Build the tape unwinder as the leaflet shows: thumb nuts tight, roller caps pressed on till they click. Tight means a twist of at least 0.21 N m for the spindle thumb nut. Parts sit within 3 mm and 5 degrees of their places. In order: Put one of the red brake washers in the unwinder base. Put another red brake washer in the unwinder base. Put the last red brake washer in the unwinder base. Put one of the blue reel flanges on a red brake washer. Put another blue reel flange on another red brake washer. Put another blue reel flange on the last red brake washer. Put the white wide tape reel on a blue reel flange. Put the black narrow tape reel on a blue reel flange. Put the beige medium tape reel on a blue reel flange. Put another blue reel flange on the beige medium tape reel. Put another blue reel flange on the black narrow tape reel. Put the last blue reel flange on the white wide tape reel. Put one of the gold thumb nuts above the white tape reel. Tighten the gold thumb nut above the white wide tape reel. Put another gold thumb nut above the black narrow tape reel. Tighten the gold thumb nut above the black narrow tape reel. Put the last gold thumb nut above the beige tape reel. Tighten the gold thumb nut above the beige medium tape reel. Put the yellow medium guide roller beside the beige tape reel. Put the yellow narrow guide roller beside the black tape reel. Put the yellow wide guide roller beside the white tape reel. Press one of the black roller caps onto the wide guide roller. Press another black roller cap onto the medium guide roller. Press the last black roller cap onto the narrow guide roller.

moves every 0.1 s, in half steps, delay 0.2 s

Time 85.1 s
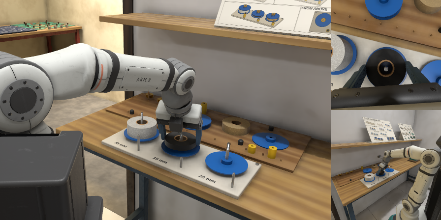C523 R513607441511591541597500474088e447540348

R500502500
hold
hold
R500504500
R500506500
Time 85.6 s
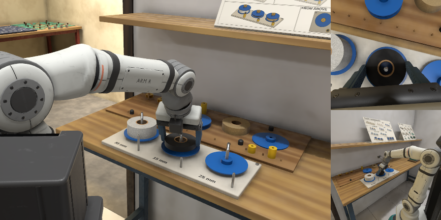C523 R513608441511591541597500474088e447540348

R500506500
R500504500500500500515
hold
hold
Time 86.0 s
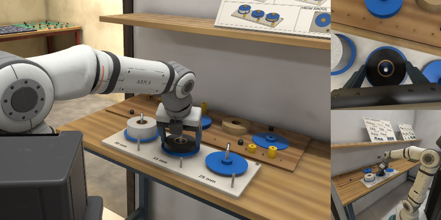C523 R513609441511591541597500474088e447540348

hold
hold
R503488503
R509476507
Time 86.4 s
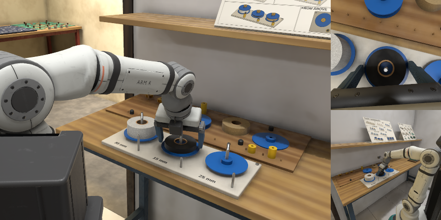C523 R513609441511591541597500474103e447540348

R525468522502504501500
R544468537502506501500
R566476554502510501500
R580486564504512499500
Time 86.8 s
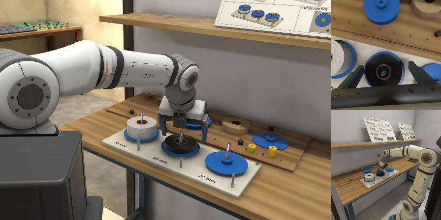C523 R518603446512590541596500472103e450539353

R587496568505512497500
R587498568505512497500
R589500569505512497500
R589502567505510497500
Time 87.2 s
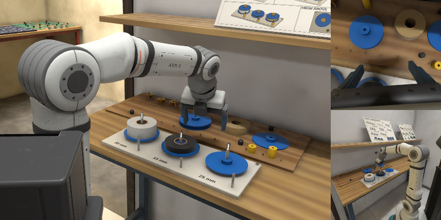C523 R536601459516589542593500464103e464538367

R582502563505510497500
R574502556505510497500
R560502546505508497500
R546504536503506497500
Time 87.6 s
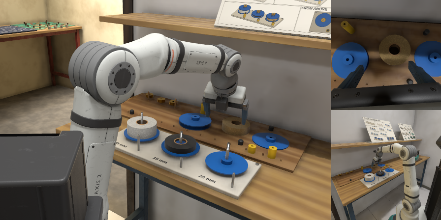C523 R553602472520588543590500457103e477542381

R531506523503504497500
R517508513
R507504506
R501500502
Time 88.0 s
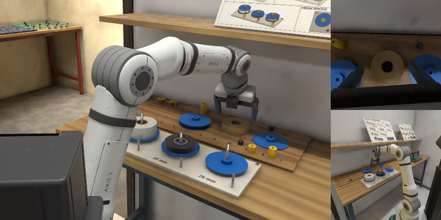C523 R561603478523587544589500454103e482544386

hold
hold
R500510500
R500520500
R500530500
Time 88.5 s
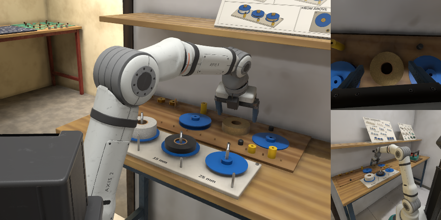C523 R561604478523587544589500454103e483544387

R501532498
R501528498
R500520500
R500510500
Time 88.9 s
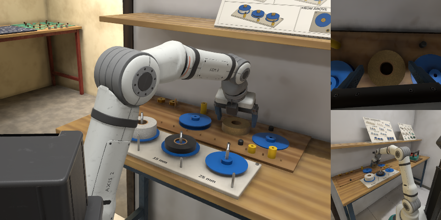C523 R561610478523587544589500454103e483544387

hold
hold
R500500500500502500475
hold
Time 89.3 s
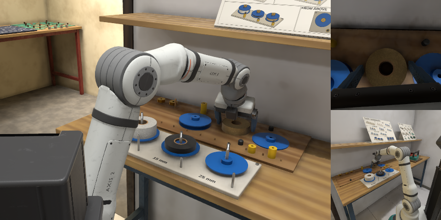C523 R561612478523587544589500454103e483545387

R500500500500500500500
hold
hold
hold
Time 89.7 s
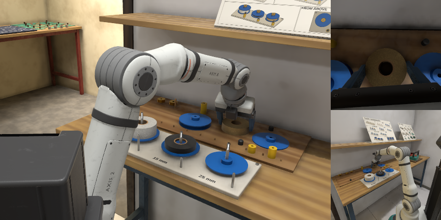C523 R561612478523587544589500454089e483545387

R500498500
R499488498
R498476493
R493466475
R486460454
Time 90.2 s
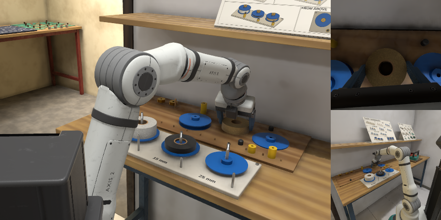C523 R561609477523587544589500454089e483544387

R478456431
R472458415
R470460406
R470462406
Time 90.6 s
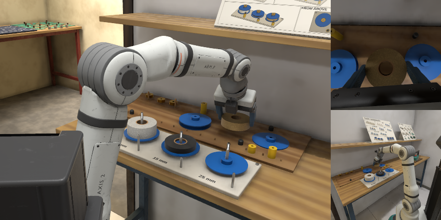C523 R557601464524586545589500454089e474540376

R470464406
R468464406
R469468404
R472476407
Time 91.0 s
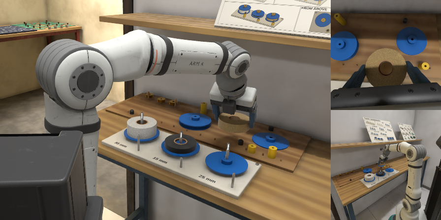C523 R550593444524586545589500454089e461538364

R474486416
R477498427498502501500
R482510445
R490522462
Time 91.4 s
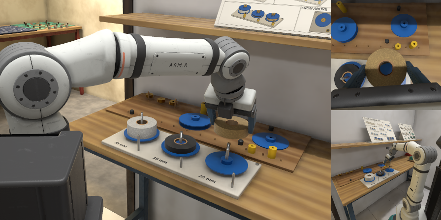C523 R544590427524587544588500453089e449539357

R495540480500500500500
R498552493
R500552500
R500540500
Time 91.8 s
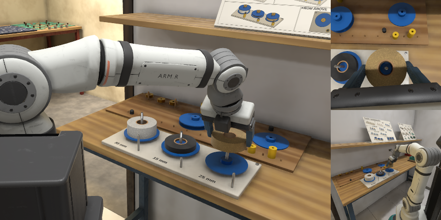C523 R542598421524587544588500453089e445539356

R500526500
R500514500
R500506500
hold
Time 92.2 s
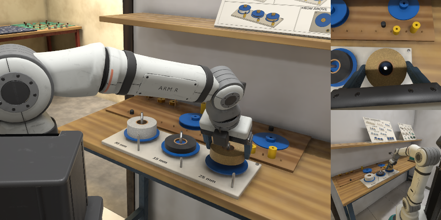C523 R542604421524587544588500453089e446539356

hold
R500502500
R500506500
R500508500
R500506500
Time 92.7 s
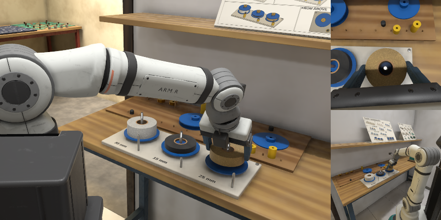C523 R542605421524587544588500453089e446539356

R500506500
R500506500
R500504500
R500502500
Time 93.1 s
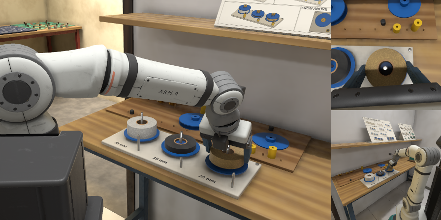C523 R543607421524587544588500453089e447539356

hold
hold
R500502500
R500506500
R500506500
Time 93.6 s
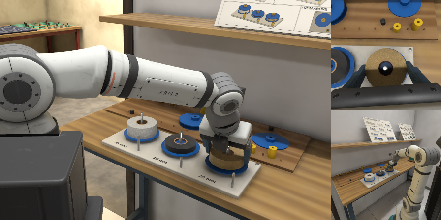C523 R543607421524587544588500453089e447539356

R500504500500500500514
R500502500
hold
hold
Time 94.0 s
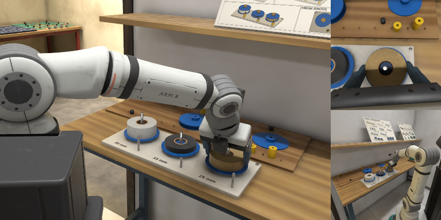C523 R543608421523587544588500453091e447539356

hold
hold
R500498500
R501488502
R506476510
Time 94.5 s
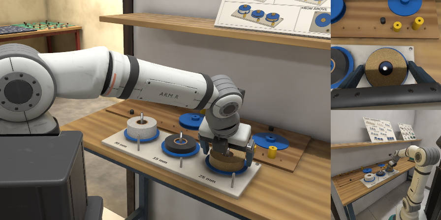C523 R542608421523587544588500453103e447539356

R518470526500502500497
R531470544499504502484
R544480552499504502500
R552490552502504501479
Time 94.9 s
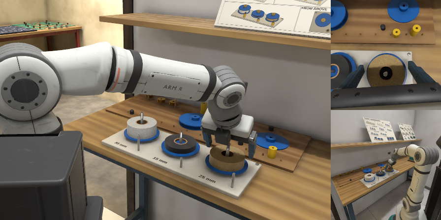C523 R546603426524587543588500452093e451539358

R556500551502504499500
R557504549501504498479
R557506549500504500500
R557506547500506500481
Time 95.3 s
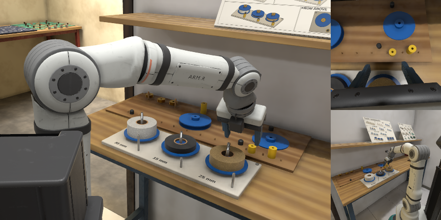C523 R558602437525587543586500449063e464538365

R557506547
R557506549501504498500
R562508553501504498500
R564510553501504498500
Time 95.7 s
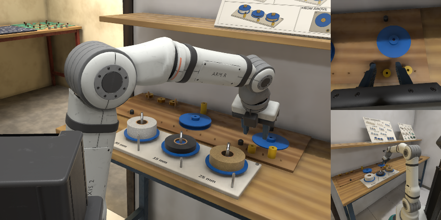C523 R570603447526587542584500446044e477541374

R558510545501504498500
R544510537502504499500
R528510525
R517510515
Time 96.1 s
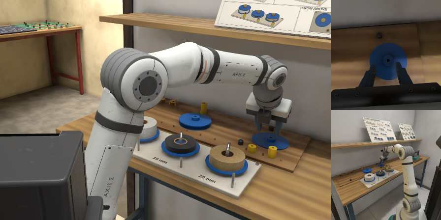C523 R582605457528587541583500444044e488545382

R507504506
hold
hold
R501506498
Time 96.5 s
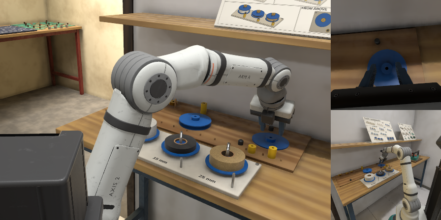C523 R584606459528586542583500444044e491546384

R500514500
R500522500
R500526500
R500520500
R500512500
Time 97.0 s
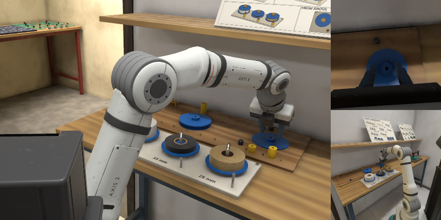C523 R584610459528586542583500444044e491546384

R500506500
hold
hold
R500498500498502499474
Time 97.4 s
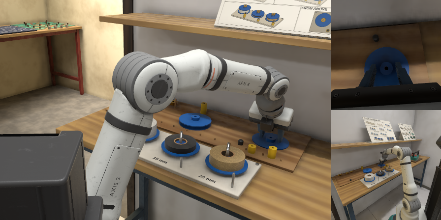C523 R584612459528586542583500444044e491546384

hold
R500500500500500500500
hold
hold
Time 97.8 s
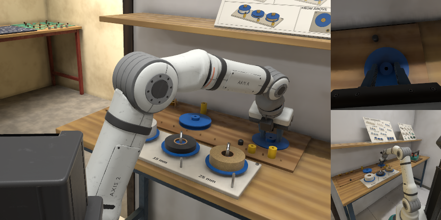C523 R584612459529587541582499443030e491546384

hold
R500498500
R500490500
R500476500
R498464499
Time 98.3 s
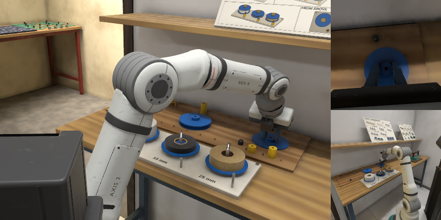C523 R584612459529587541582499443029e491546384

R498458499
R493460494
R487466486502500499500
R467474470
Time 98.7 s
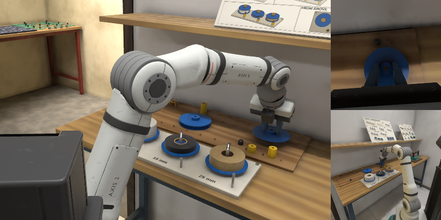C523 R584604458529587541582499443029e490546383

R449476452502500499500
R434474440
R426470431499500502500
R423468428
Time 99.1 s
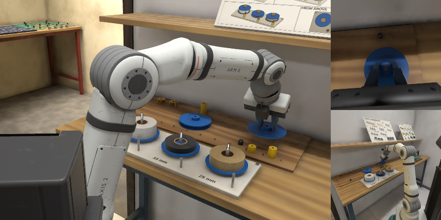C523 R574598450530585543582500443029e478541375

R423470428497502503500
R422474430
R424478431
R433488437
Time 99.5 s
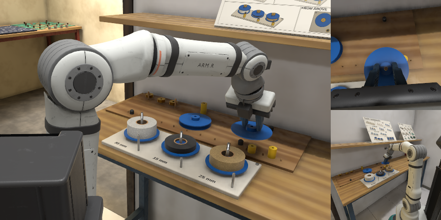C523 R557592435529586542582500443029e461538363

R442498446
R458506459498500501500
R469510470
R483514485
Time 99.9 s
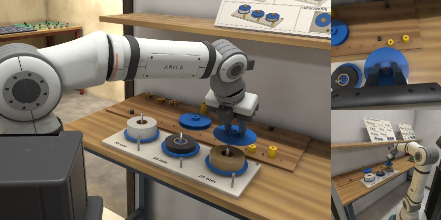C523 R545591423529586541582500442029e446539355

R493510494
R500506500
hold
hold
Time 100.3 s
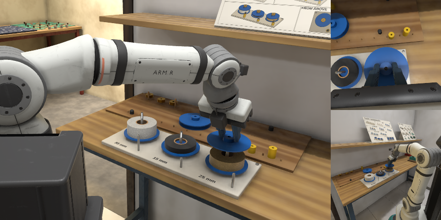C523 R543593421529587541582500443029e444540354

hold
R500500500
R500502500
R500504500
R500506500
R500508500
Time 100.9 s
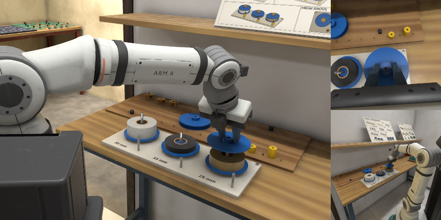C523 R543594421529587541582500443029e444540354

R500508500
hold
hold
hold
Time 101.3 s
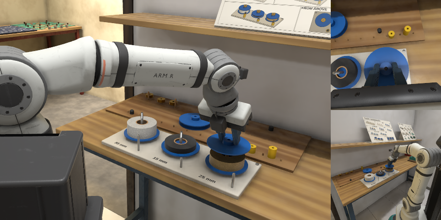C523 R543596421529587541582500443029e444540354

R500510500
R500520500
R500526500
R500524500
R500520500
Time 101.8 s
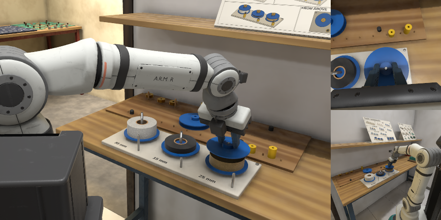C523 R543599421529587541582500442029e444540354

R500512500500500500514
R500506500
hold
hold
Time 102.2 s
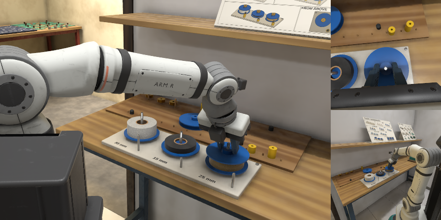C523 R543602421529587541582500443033e445539355

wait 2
R500498500
R501488502
R504478509498498499500
R504476528
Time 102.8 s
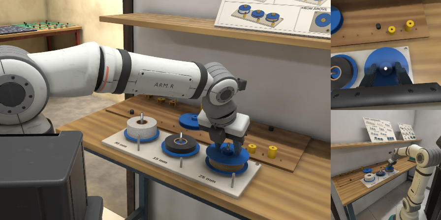C523 R543602421529587541582500442043e445539355

R504480551498496501500
R495490576498494501500
R484500593498494501500
R476506601498494501500
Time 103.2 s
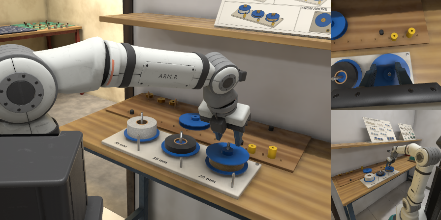C523 R543597429527588540583499444043e451539357

R473510603498494501500
R471510604498494501500
R468510605497494503500
R471510604497494503500
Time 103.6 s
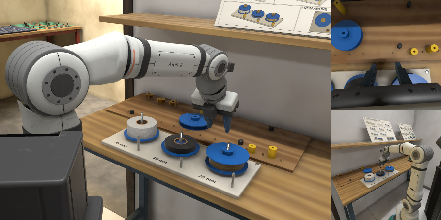C523 R539599450525589539585499448043e460538363

R471512602
R473510596499496502500
R476510587499494502500
R480510569499494502500
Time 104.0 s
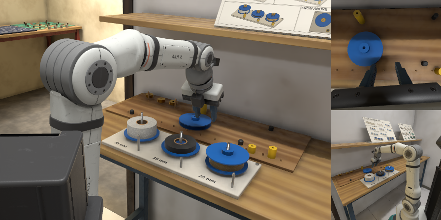C523 R532601472522590537587499451043e468540376

R485508554499496502500
R490506537499498502500
R496506522
R497502510
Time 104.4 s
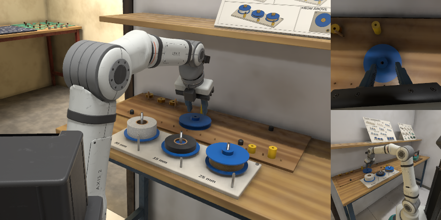C523 R529603486520591537589500454043e471542385

hold
hold
hold
R501506498
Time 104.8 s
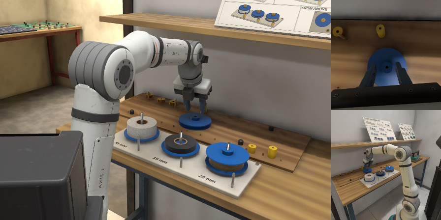C523 R528603488519591537589500454043e472542386

R501514498498500499500
R500522500
R500524500
R500520500
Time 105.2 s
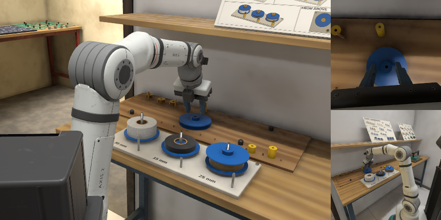C523 R528606488520591536589499454043e472542386

R500514500
hold
hold
R501498498500500500475
